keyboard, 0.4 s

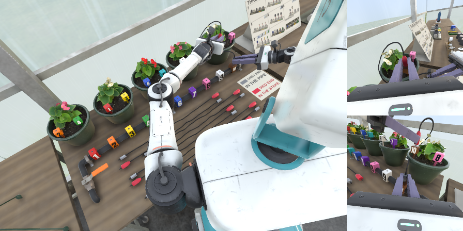R 253 729 823, -88 32 36, 38 0 93, 13. L 167 620 880, 45 33 83, 88 0 -48, 17. Base. Camera 813, -10 83 55, 99 12 0

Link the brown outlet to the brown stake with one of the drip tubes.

R> d2 f30 s1 x13 L> a1 f32 s2 x16
